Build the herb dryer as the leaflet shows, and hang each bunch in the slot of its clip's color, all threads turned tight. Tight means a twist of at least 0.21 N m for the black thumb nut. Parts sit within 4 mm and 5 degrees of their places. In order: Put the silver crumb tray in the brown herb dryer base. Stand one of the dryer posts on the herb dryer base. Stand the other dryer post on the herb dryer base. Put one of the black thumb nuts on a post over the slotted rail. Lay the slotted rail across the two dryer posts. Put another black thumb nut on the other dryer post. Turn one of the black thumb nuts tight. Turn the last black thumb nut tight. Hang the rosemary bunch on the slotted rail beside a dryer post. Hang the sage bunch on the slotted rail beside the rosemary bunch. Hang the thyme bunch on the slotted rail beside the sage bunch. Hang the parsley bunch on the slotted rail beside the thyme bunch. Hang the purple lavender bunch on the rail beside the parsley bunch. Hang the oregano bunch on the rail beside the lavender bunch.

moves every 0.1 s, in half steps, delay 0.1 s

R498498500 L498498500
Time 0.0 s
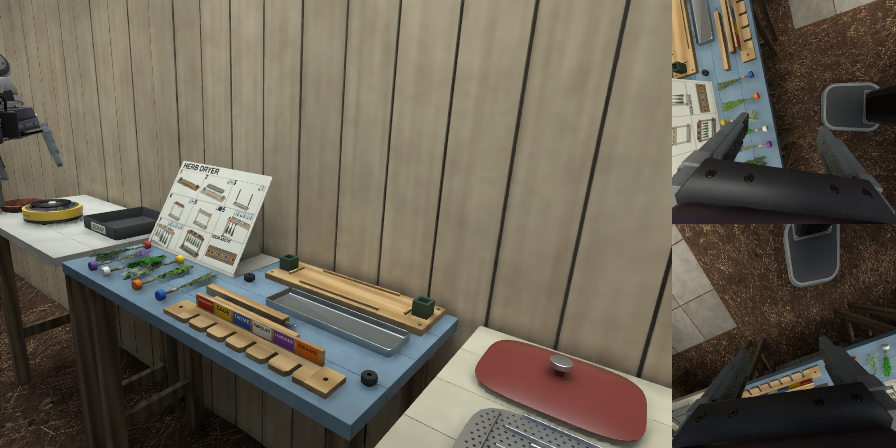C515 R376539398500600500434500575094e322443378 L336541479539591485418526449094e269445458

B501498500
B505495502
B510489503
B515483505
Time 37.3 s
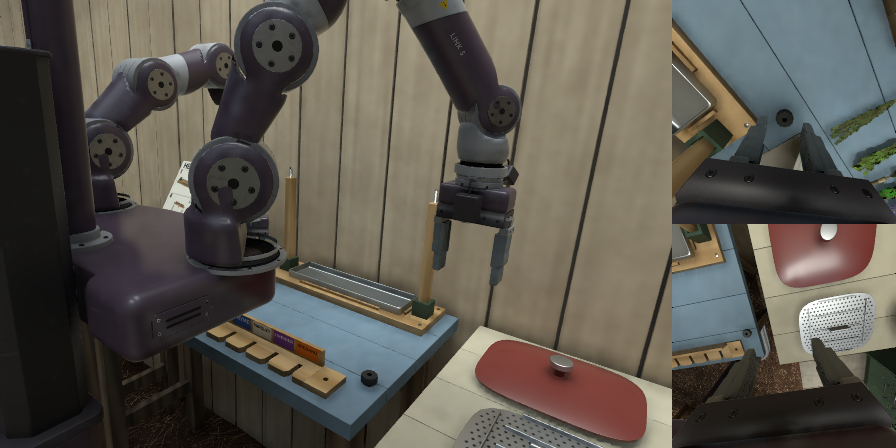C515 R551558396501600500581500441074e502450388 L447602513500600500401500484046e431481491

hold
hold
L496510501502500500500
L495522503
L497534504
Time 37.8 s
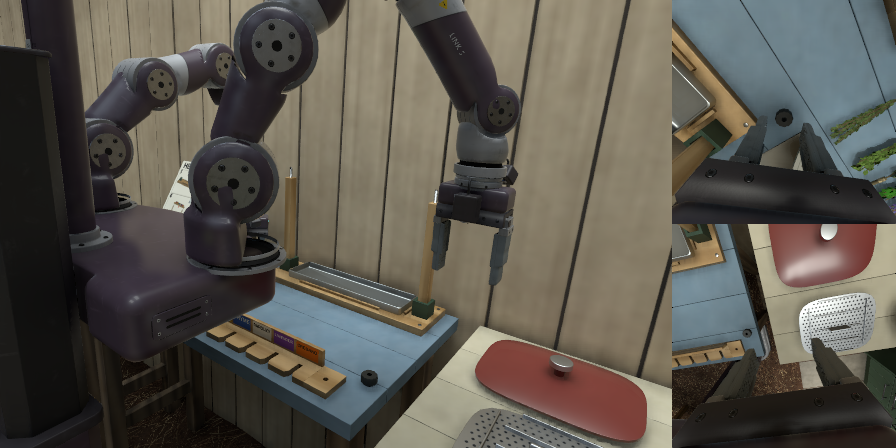C515 R551558396501600500581500441074e502450388 L447603513500600500401500484046e431481492

L498540502
L498534500
L498526500
L498514498
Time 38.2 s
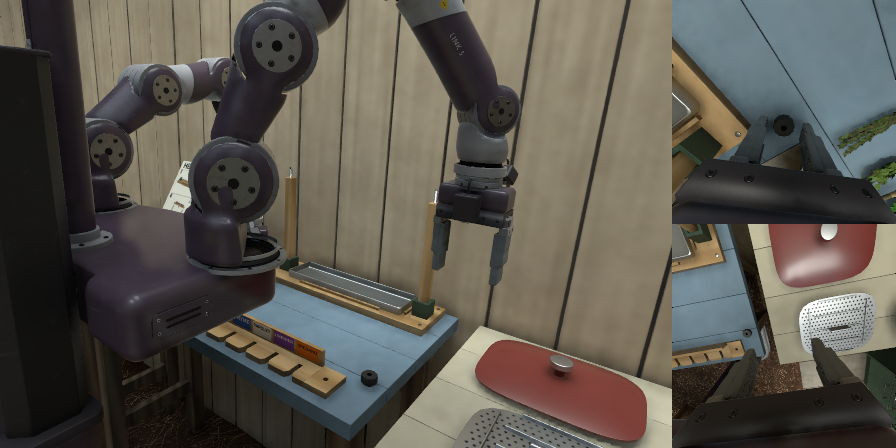C515 R551558396500600500581500441074e502450388 L447611514500600500401500484046e433488495

hold
hold
L498498500500500500475
hold
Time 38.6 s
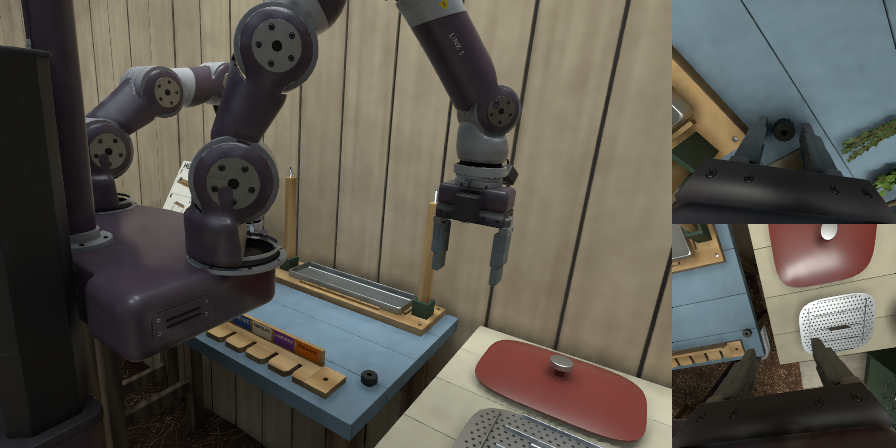C515 R551558396500600500581500441074e502450388 L447613514500600500401500484046e434490495

hold
hold
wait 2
R498496500e500500502 L498496500500500500490e505496505
R498488500e502490500 L498488500e505488505
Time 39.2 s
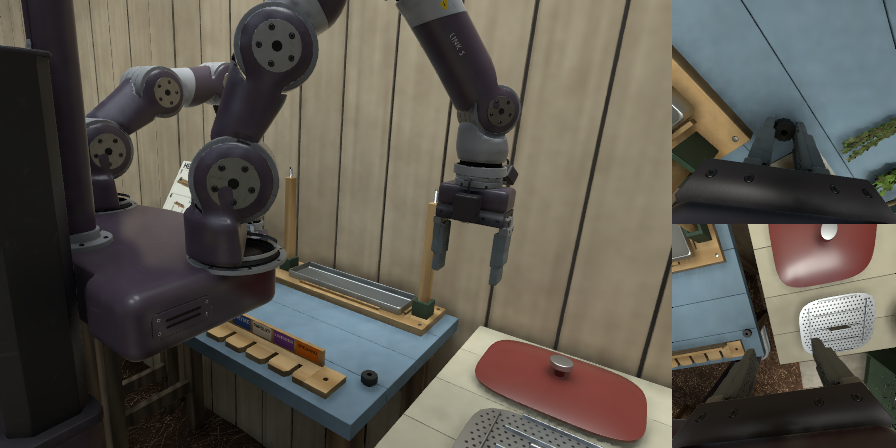C515 R551558396500600500581500441074e502450388 L447613514499600500401500484028e434490495

R498476500e502478500 L498478500e502478502
R496466499e504468501 L498468498e500468500
R496458499e502458500 L496458497e500460500
R498448500e500452500 L498448500e500450500
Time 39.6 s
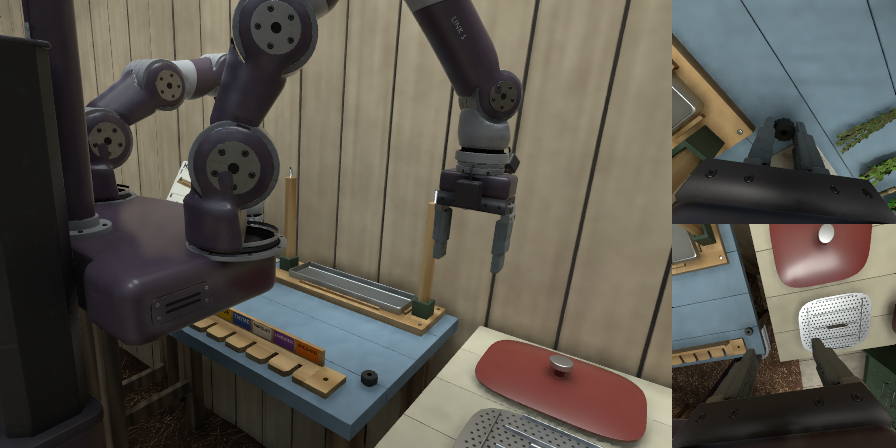C515 R551552396500600500581500441074e502446388 L447608514499600500401500484028e434485496

R498440498e496450499 L498442500e498444498
R498444498e496452499 L498444500e498446498
R496450499e498456500 L498448500e498452498
R498456500e502458500 L498458500e500458500
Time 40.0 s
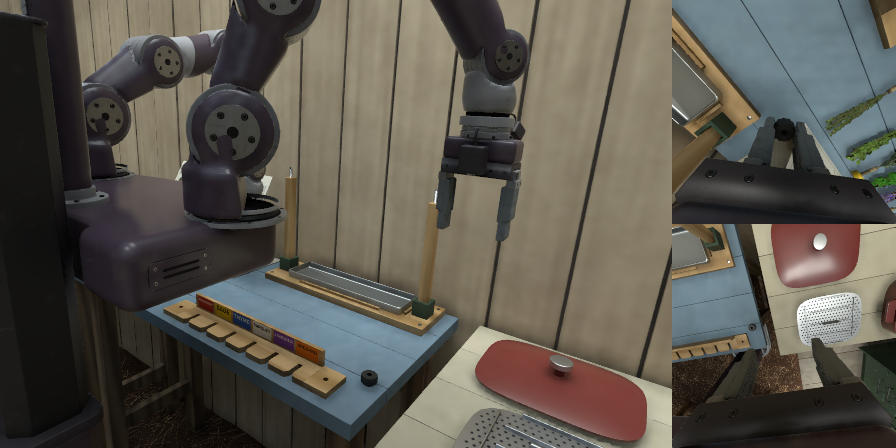C515 R551540396500600500581500441074e501435388 L447596514499600500401499484028e434473495

R498454500e502458500 L498456500e500456500
R498456500e504458501 L498456500e502458500
R496454499e502456500 L498454500e500456500
R496454497e502456500 L498454500e500456500
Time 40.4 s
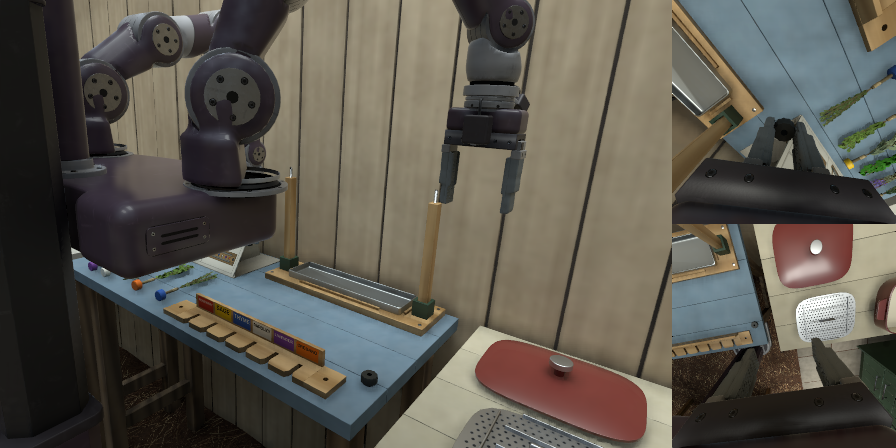C515 R551531396500600500581500441074e501425388 L447586514499600500401499484028e434464495

R498456498e502458500 L498456498e502456500
R498456500e502460500 L498456498e500456500
R498456500e502458500 L498458500e500458500
R496454499e502456500 L498456500e500458500
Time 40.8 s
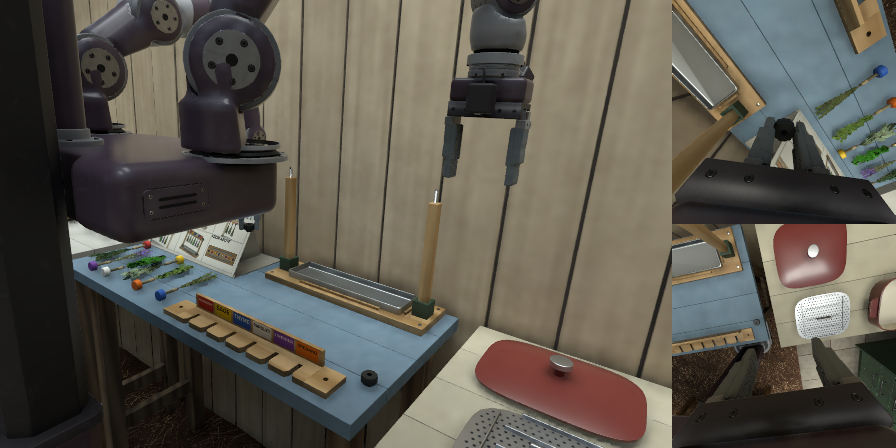C515 R551521396501600500581500441074e501416388 L447577514499600500401500484028e434454495

R496452499e502456500 L498454500e500454500
R498452500e502456500 L498452500e500454500
R498460498e506460501 L496458499e502460502
R496470497e510462502 L498468500e503468505
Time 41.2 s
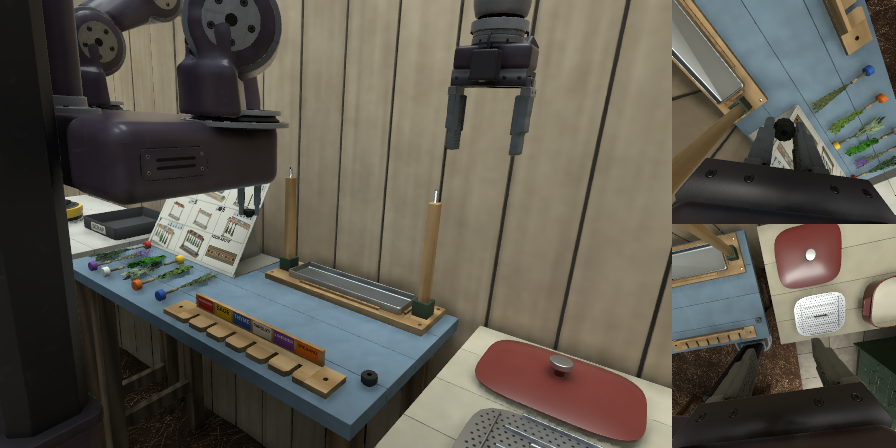C515 R551512396501600500581500441074e501406388 L447567514499600500401500484028e434445495

R496480499e508474502 L498480498e504480503
hold
R498496500
hold
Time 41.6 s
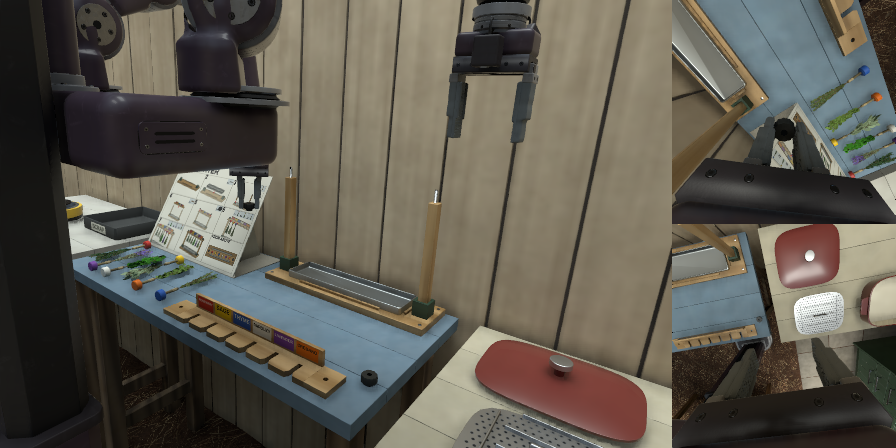C515 R551509396500600500581500441074e503400389 L447564514499600500401499484028e434440496

hold
hold
R489506502 L498484500502506498500
R480520506 L500466500505516497500
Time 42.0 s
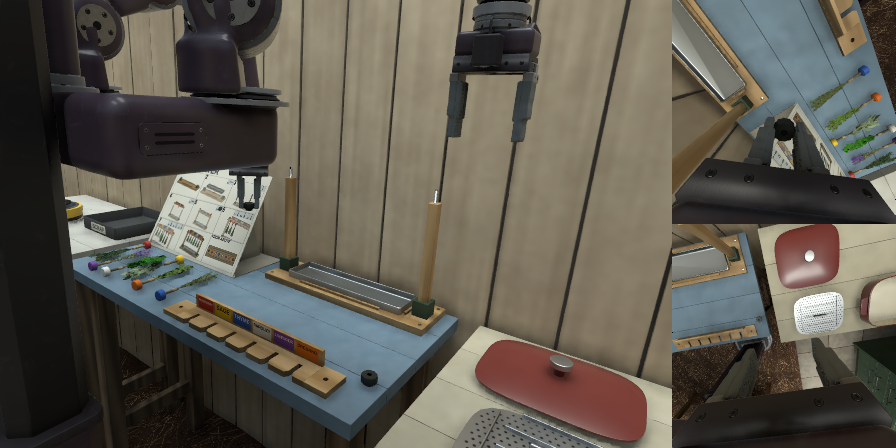C515 R551509396501600500581500441074e502400388 L447564514500600500401500485028e434440496

R467540510500494500500 L505442497507534493500
R454558515500484500500 L512424492512552492500
R438574524500474500500 L521416486518568493500
R427586528500468500500 L528416483520576494500
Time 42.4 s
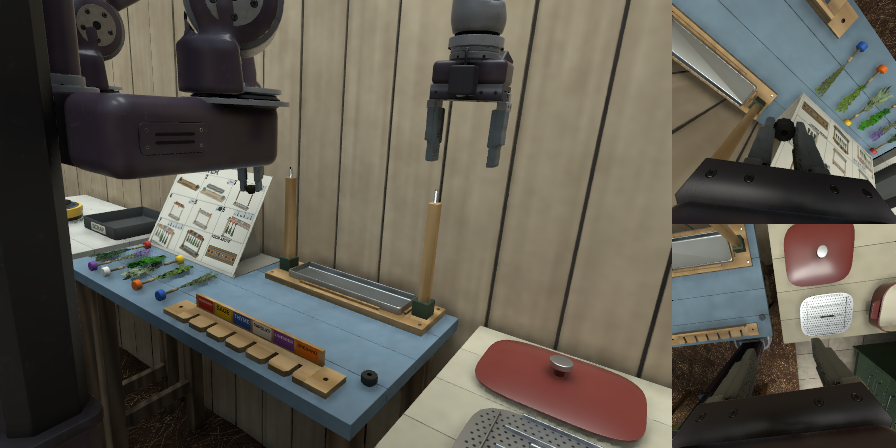C515 R543519400500600500585500448074e505402391 L449550513506600508401505515028e431429490

R418590532500460500500 L528414485524578495500
R415590536502454500500 L525414489525576497500
R411588535502450500500e528564563 L520414490525570499500e483466466
R409586534502448500500e514574572 L516416491522560501500e464448446
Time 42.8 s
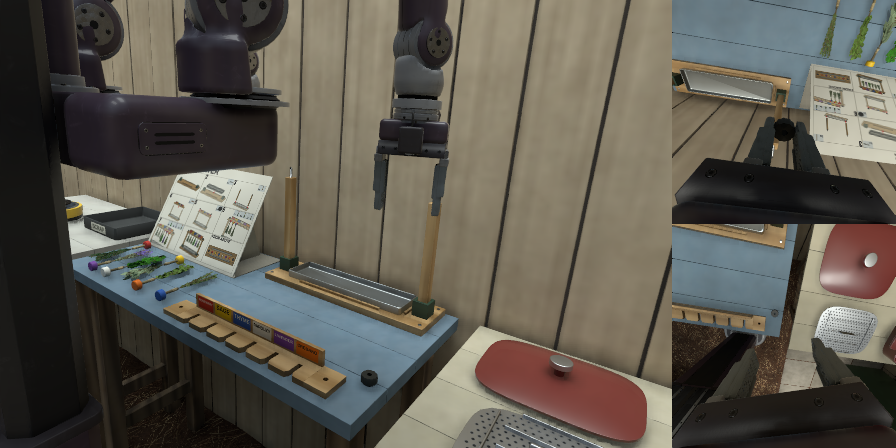C515 R526539407499600499597500477074e514411401 L455532510517597520426499567028e426415478

R407584536502446498500 L510434492516542501500
R405582536502444500500 L503458495508522500500
R406580538502444500500 L502478498502510500500
R404580539502444500500
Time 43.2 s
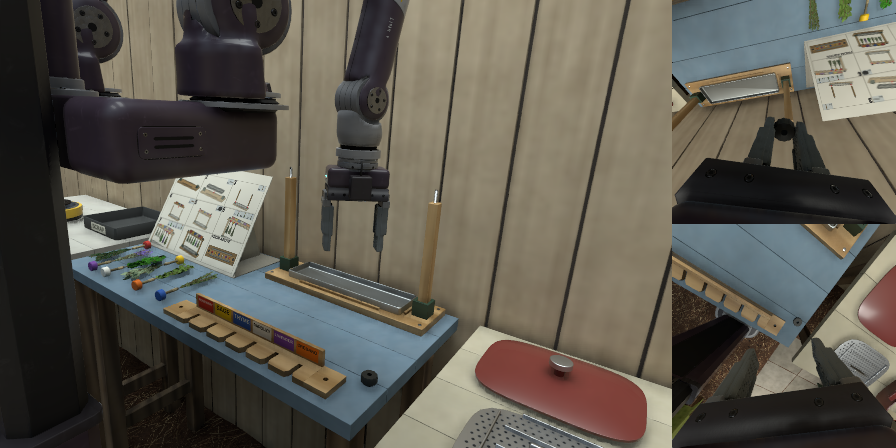C515 R507558415500600499598500517074e515429420 L457520509522594525445491583028e420406468

R402576541504446501500
R400574541504448501500
R398572538502450502500
R396572538502452502500
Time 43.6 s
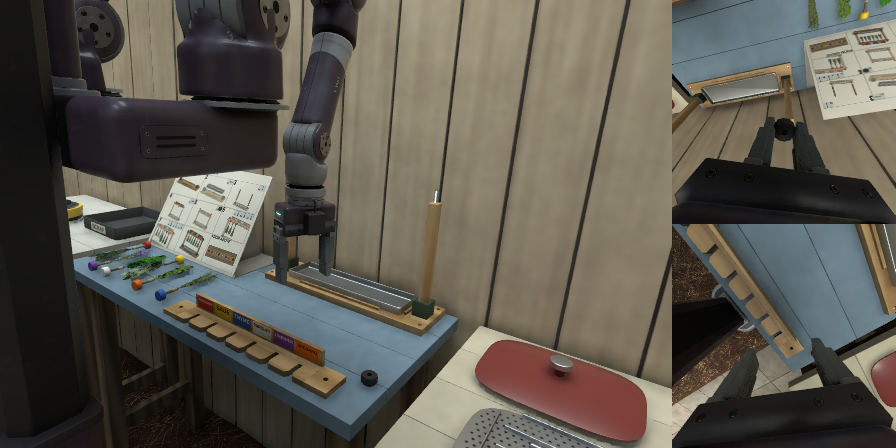C515 R486575424501600499584500554074e498449444 L457519509522595524446491584028e420405468

R400572541504458503500
R406570538504462503500
R424566531502470502500
R444560523502480502500
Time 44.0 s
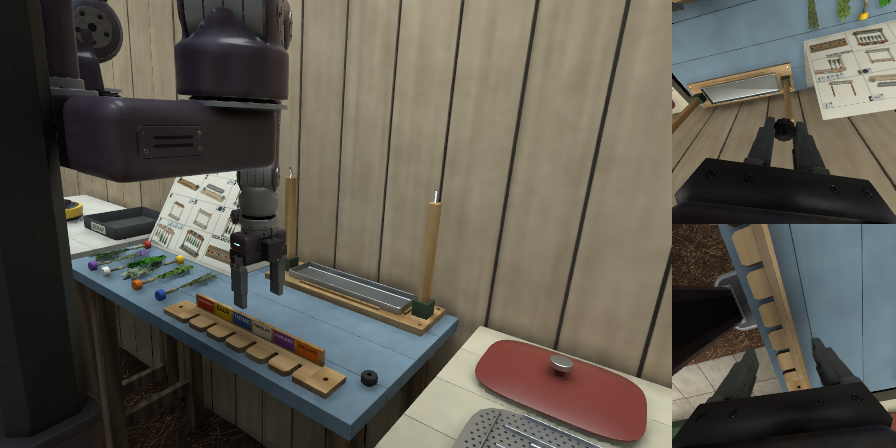C515 R466591433501600499564500577074e467465454 L457519509522595524446491584028e420405468

R467546514502488502500
R485532505
R496516501
hold
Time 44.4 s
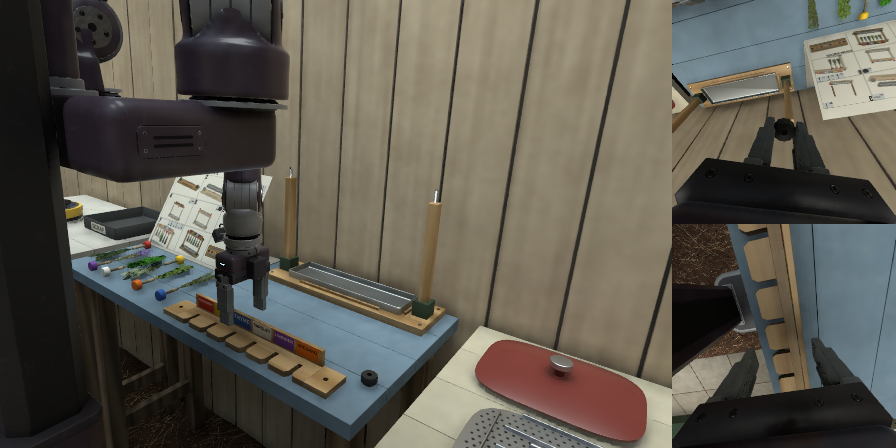C515 R460600435500600499558501581074e456475454 L457519509522595524446492584028e420406468

hold
hold
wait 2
R502500498 L501498496
hold
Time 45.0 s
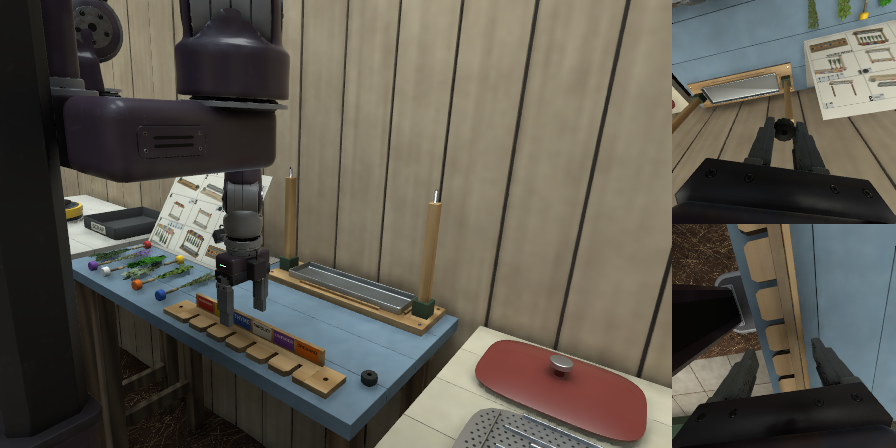C515 R460600436500600500558500581074e456475454 L457519509522595524446492584028e420405468

hold
L501496496
hold
R498502498
R496512499502500500500
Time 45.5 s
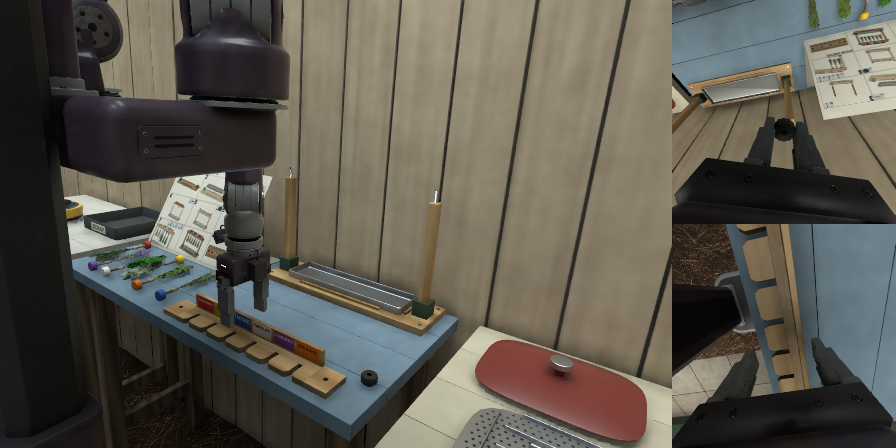C515 R460600436500600500558500581074e457476454 L457519509522595524446491584028e420405468

R496524499
R498532498
R500538500502500502500
R500540500
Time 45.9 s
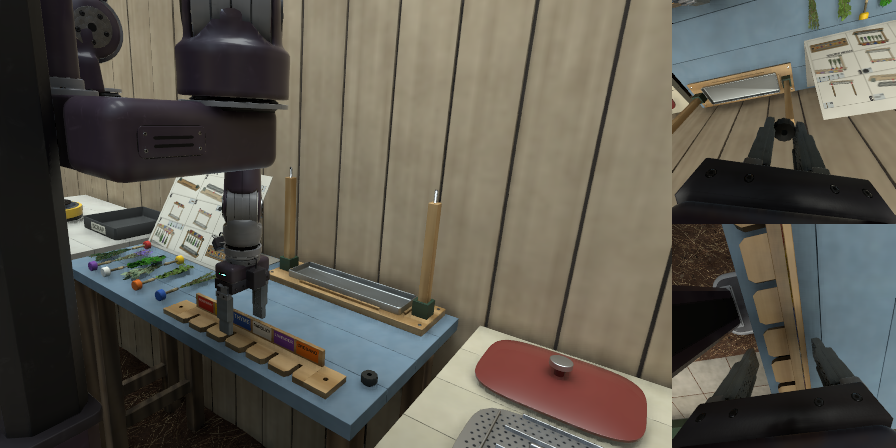C515 R460605436500600500558500581074e456480454 L457519509522595524446491584028e420405468

R498536498
R498526498
R500516498
hold
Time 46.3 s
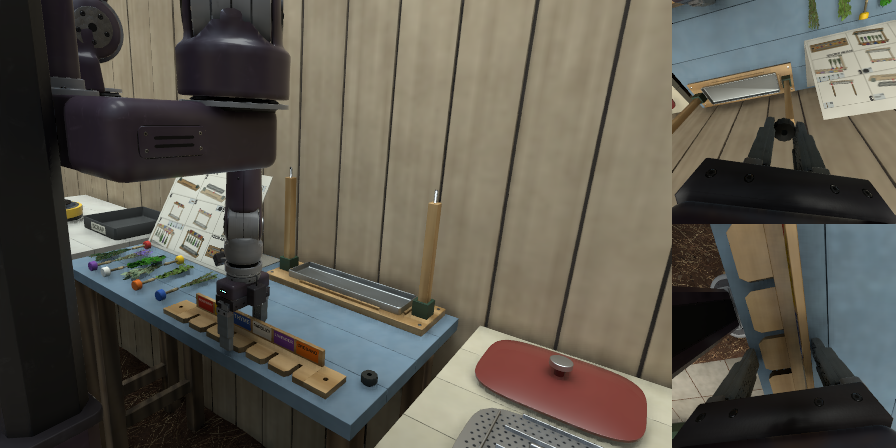C515 R459613436499600501558500581074e457488453 L457519509522595524446491584028e420405468

hold
R500498498500500500478
hold
hold
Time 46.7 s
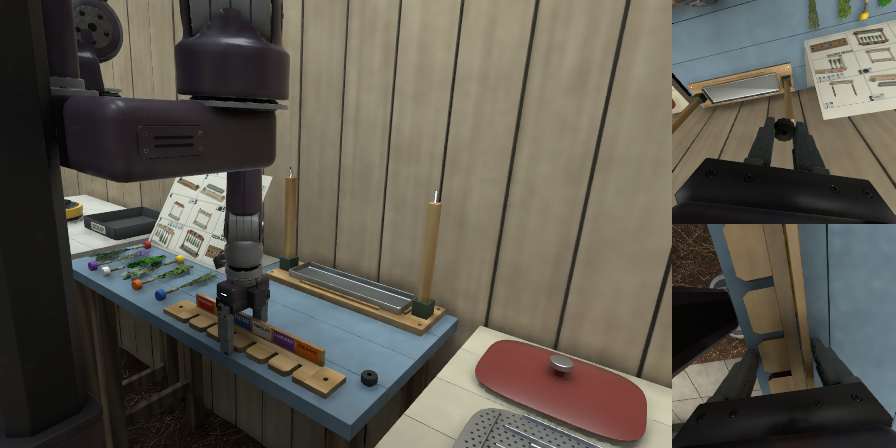C515 R460614436499600501558500581063e457489453 L457519509522595524446491584028e420405468

hold
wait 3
Re493504515
Re491508523
Re491508525
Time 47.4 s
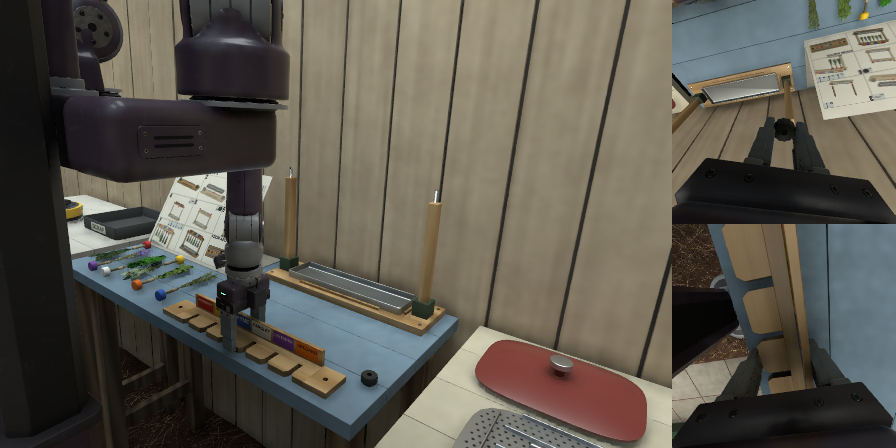C515 R460614436499600500558500581061e457489454 L457519509522595524446491584028e420405468

Re491508523
Re491508525
Re491510525
Re491510525
R500494498e488510547 Le502500500
R500482498e486498546
R501456494e492470529
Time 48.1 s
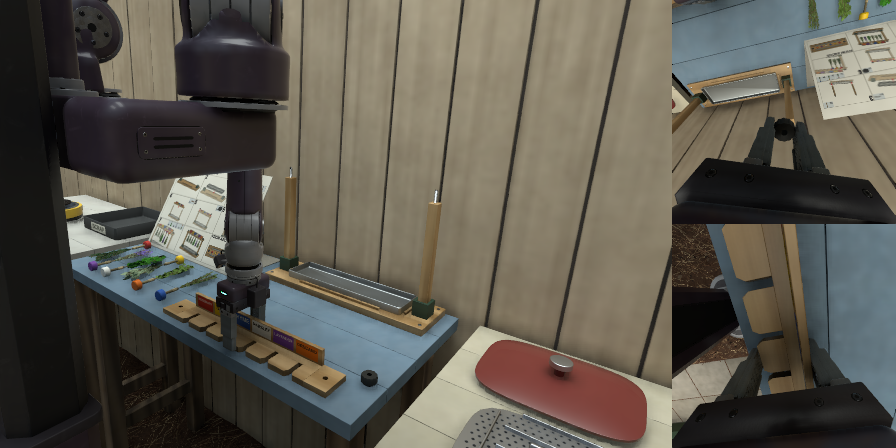C515 R460614436499600500558501581061e457490457 L457519509522595524446491584028e420405468

R502432498e501438516
R509412508
R518398520
R528396530
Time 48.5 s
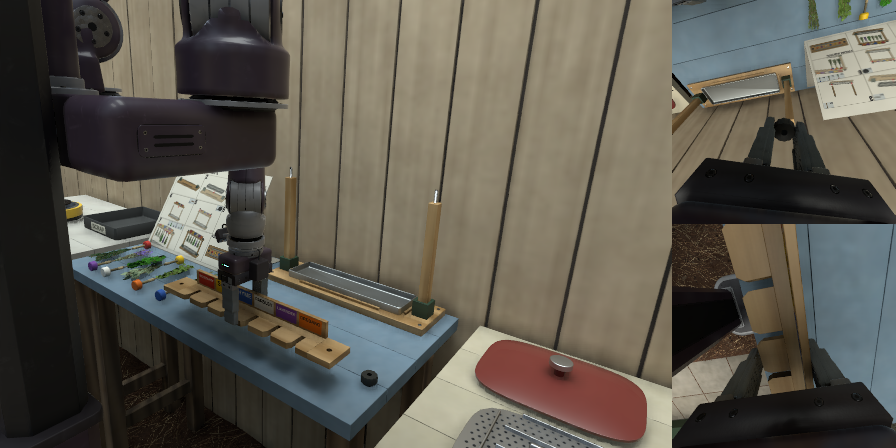C515 R461597437499600501558500581061e457478462 L457519509522595524446492584028e420405468

R535400536
R540404543498500498500
R545406550498502498500
R548410553498502500500
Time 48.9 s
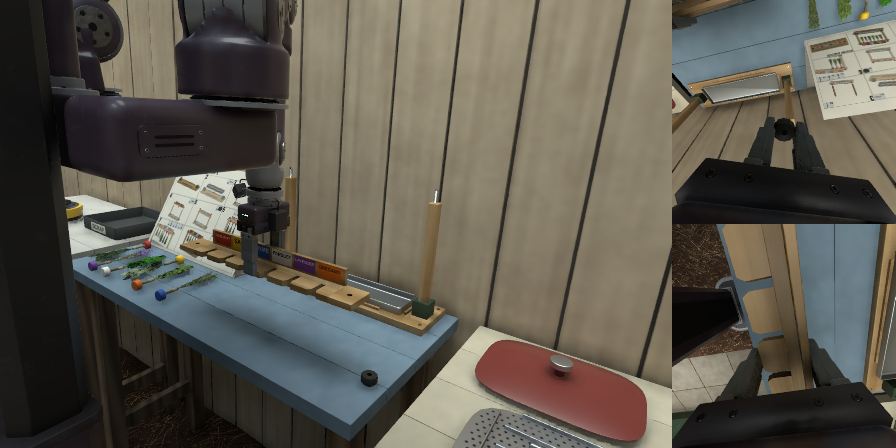C515 R469576446499600500558500582061e468453460 L457519509522595524446492584028e420405468

R551414558
R545430550
R532454535
R523468525500500498500
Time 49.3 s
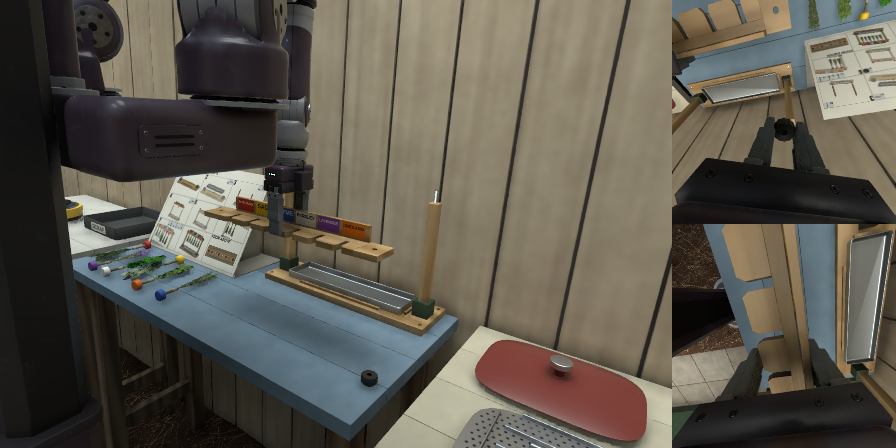C515 R479560456499600499558501581061e478434452 L457519509522595524446491584028e420405468

R516474522500500500500
R512474521
R512476519502500502500
R517476518
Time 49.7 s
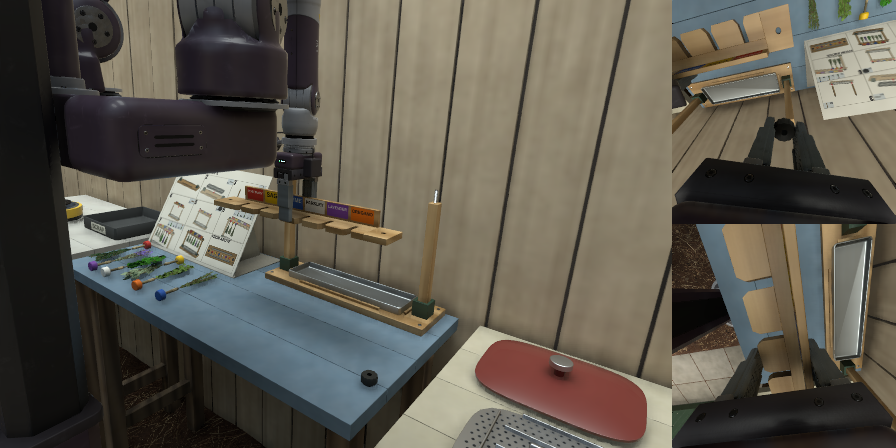C515 R483555461499600499558501581061e480429449 L457519509522595524446492584028e420405468

R530462531
R546442552
R558434567500502500500
R563436572
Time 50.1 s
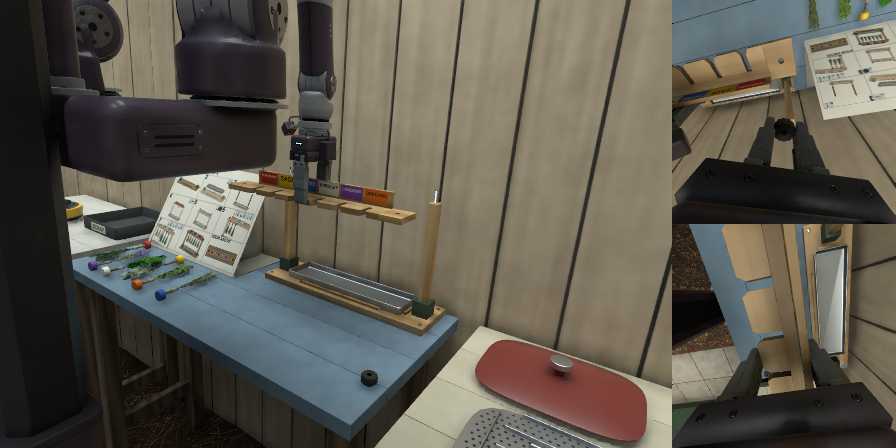C515 R491546470499600499558501581061e484425445 L457519509522595524446491584028e420405468

R564444576
R563454578
R560466576
R555478571
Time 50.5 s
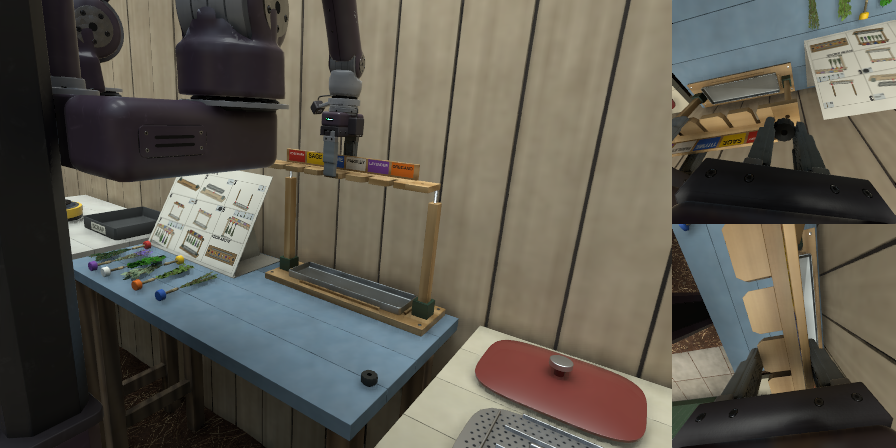C515 R505535487498600499559502581061e489425443 L457519509522595524446491584028e420405468

R542490554
R526496534
R511498517
hold
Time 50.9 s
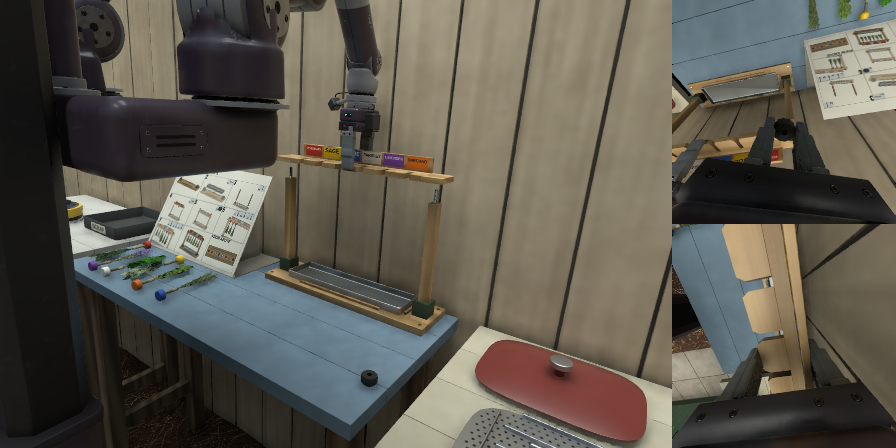C515 R513534498499600499559502581061e494432447 L458519509522595524446491584028e420405468

R498498498
hold
hold
R500500498
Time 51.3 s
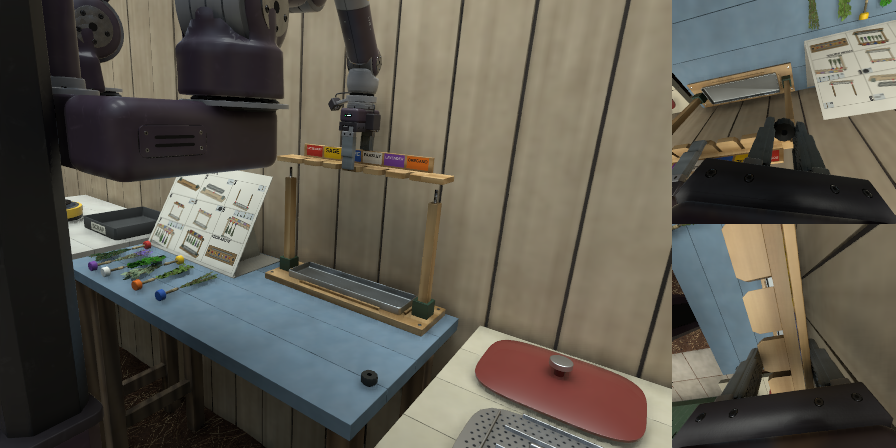C515 R513534498499600500559501581061e494433447 L457519509522595524446491584028e420405468

R498502500
R498504500
R498504498500500500500
R498504498
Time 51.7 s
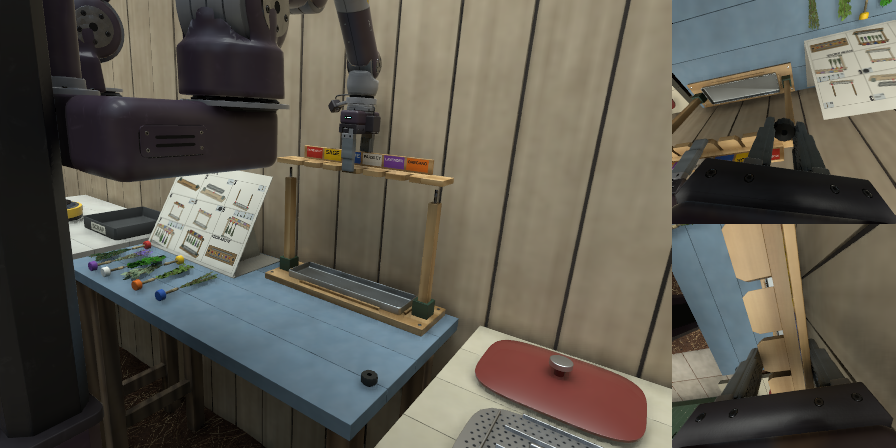C515 R513535498499600499559501581061e494433448 L457519509522595524446491584028e420405468

R498504498498500502500
R498504498
R500504498
R500502498
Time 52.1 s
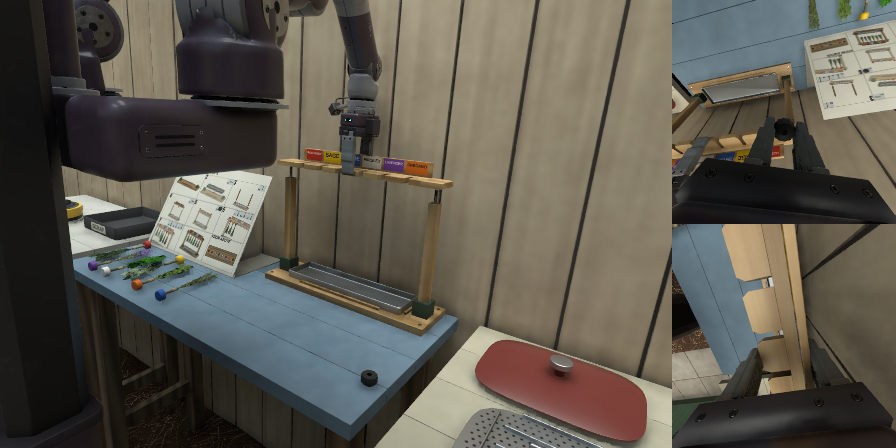C515 R513537498498600498559503581061e494435449 L457519509522595524446491584028e420405468

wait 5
R498496498
hold
hold
R499498496
R499500496
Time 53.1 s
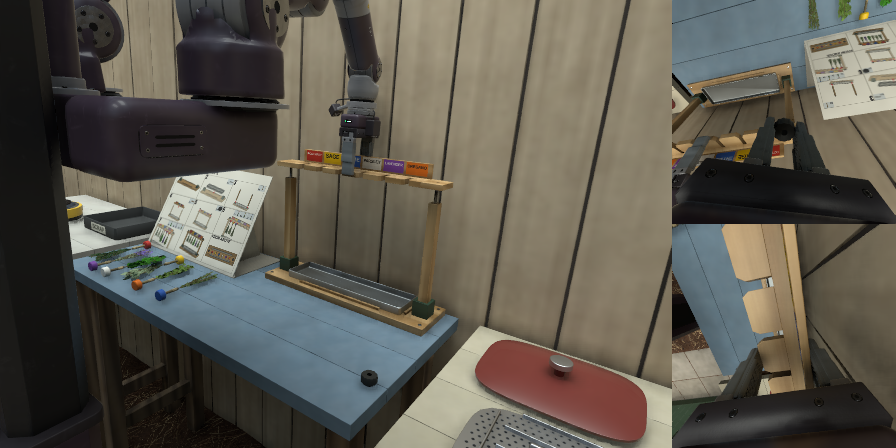C515 R513537498498600498559503581061e495435449 L457519509522595524446491584028e420405468

R498502498
R498504498
R498504498
R498504498
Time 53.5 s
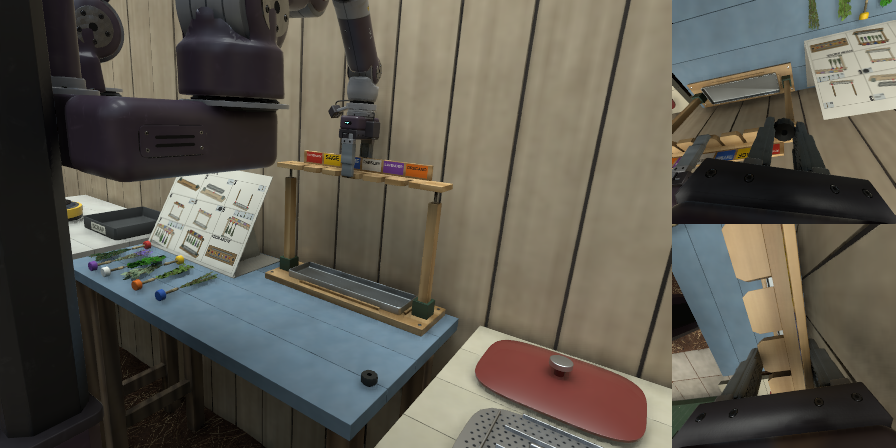C515 R513538498498600498559503581061e495436449 L457519509522595524446491584028e420405468

R498506498
R498510498
R499514496
R499516496
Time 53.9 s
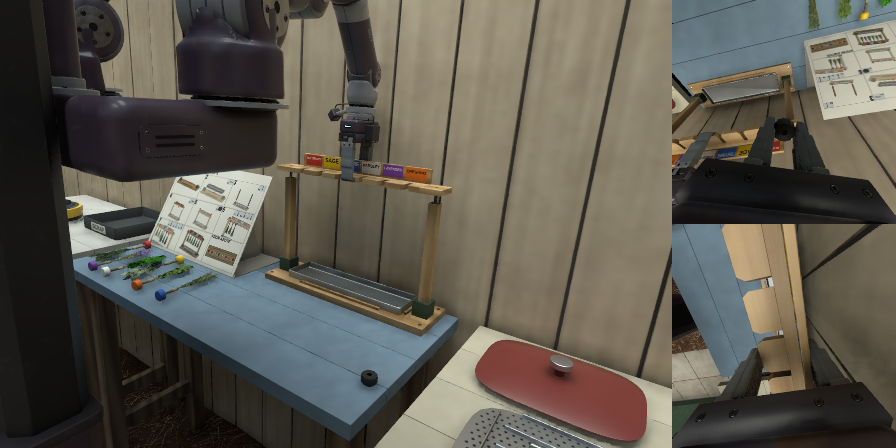C515 R513541498498600498559503581061e495437450 L457519509522595524446491584028e420405468

R498516498
R500512498
R500508498
R498504498
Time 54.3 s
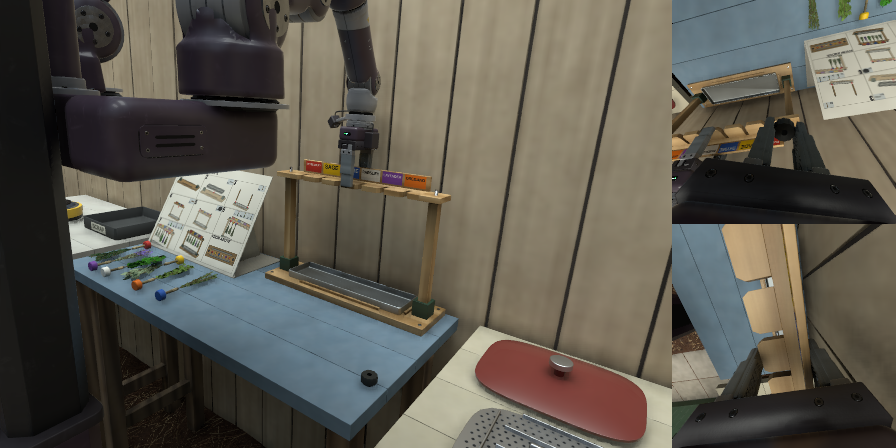C515 R513545498498600498559503581061e495440451 L457519509522595524446491584028e420405468

hold
R498500498
hold
hold
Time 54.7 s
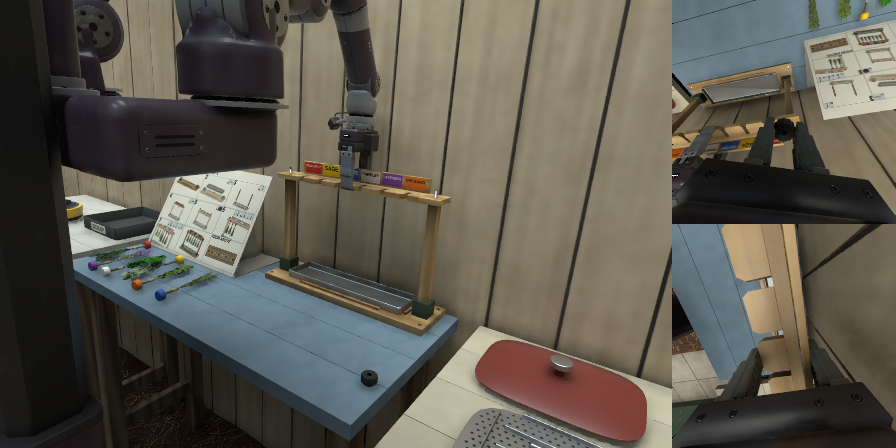C515 R513545498498600498559503581061e495440451 L457519509522595524446491584028e420405468

R498502498500502500513 L502500502498492498500
R498498498 L507502507495482497500
R498486498 L510504512491468496500
R500470498 L513506517485452493500
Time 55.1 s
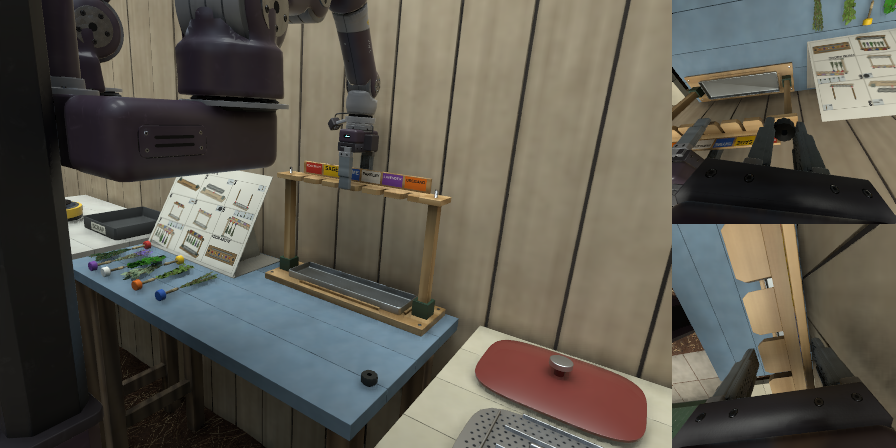C515 R513545498498600498560503580074e495440451 L458520510521595523438495579028e421406469

R501454496 L514504519481438492500
R499442494 L514506519479430492500
R497448485500498500500 L513506517481428492500
R495462474 L511504517481426494500
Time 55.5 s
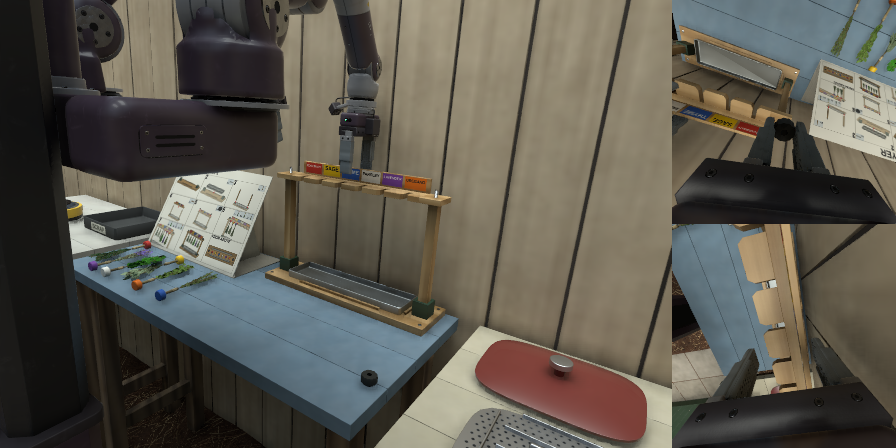C515 R513535498498600499560502580074e494434448 L462522515517597518409508541028e424409473

R493480456500494500500 L511504517483424494500
R490498439500486500500 L511506515482426496500
R489518414498476502500 L511506515484426497500
R490532392496466501472 L511506515486424499500
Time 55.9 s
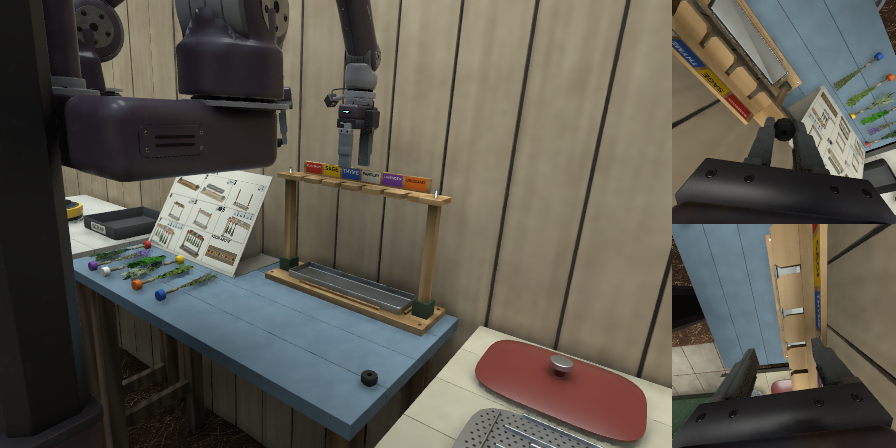C515 R511533487498600499553502585074e493426443 L464523519511599512402513485028e427413477

R492546382498456502500 L513506517486424499500
R492554380500450502500 L513506517488424500500
R496562381500444502500 L513508517489424502500
R499566384500440500500 L514510519489424504500
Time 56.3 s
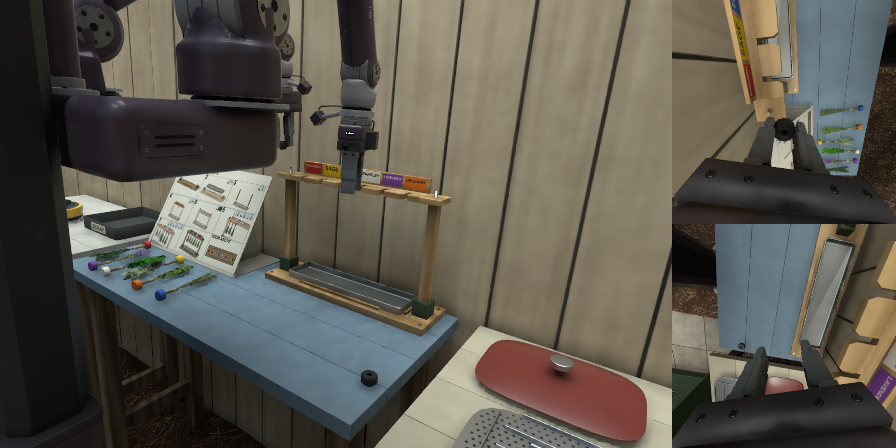C515 R509543462498600498521502598046e496422438 L467525523505600506427508433028e430418481

R505572387502438500500 L514512521491432504500
R508576389502438500500 L514514521495444503500
R512582392502438500500 L512514519498464502500
R513586398502438500500 L511512515500484500500
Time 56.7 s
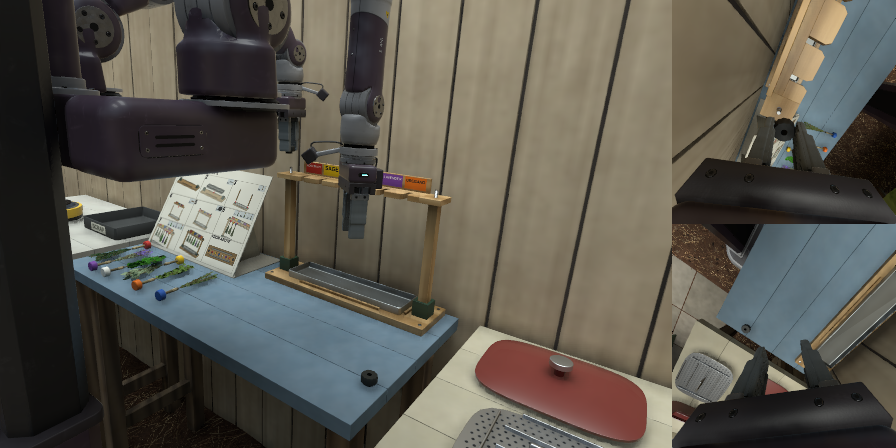C515 R510560438498600499475501597046e508430438 L471528527501600501465501406028e434425486

R522590404500440498500 L507506507
R525594409500444498500
R529600420502450498500 L498498498500500500500
R531604431502454498500
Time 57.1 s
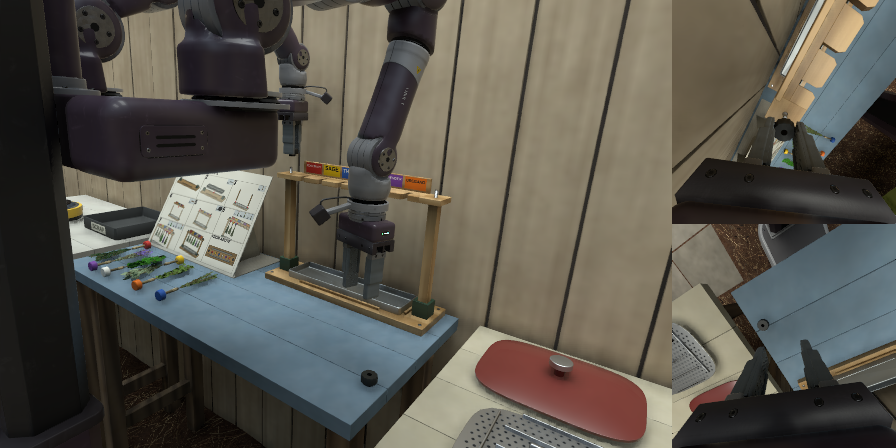C515 R514580418498600499437499577046e528452431 L472529529501600501468501405028e436428488

R527598450501464496500
R521586468499474496500
R513560484498486498500
R505536495
